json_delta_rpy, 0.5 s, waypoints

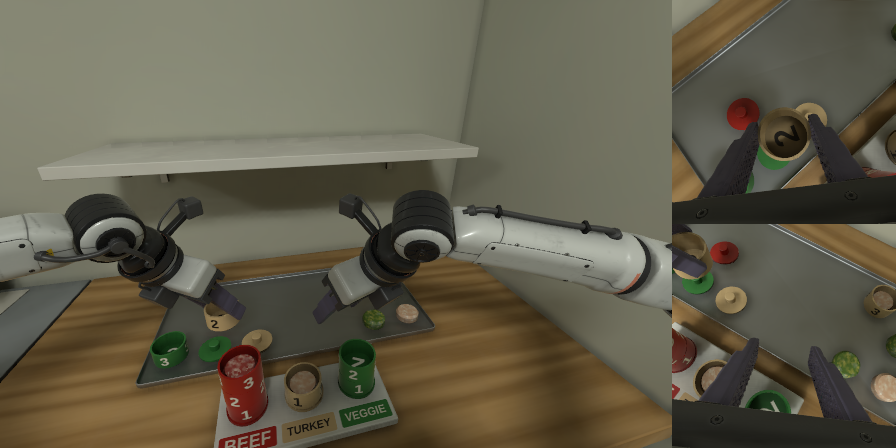R 546 -122 128, 54 22 -81, 38 -92 0, 60. L 615 77 113, 44 -30 -85, -57 -82 -1, 59. Base. Camera 159 -23 466, 88 -22 -41, -24 -97 0

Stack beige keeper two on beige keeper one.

{"right": {"position": {"x": 49.2, "y": -125.6, "z": -35.0}, "rotation": {"roll": -2.6, "pitch": 6.0, "yaw": -14.2}}, "left": {"position": {"x": -86.9, "y": -98.4, "z": -2.2}, "rotation": {"roll": -0.2, "pitch": 0.2, "yaw": -21.5}, "grip": 0.44}}
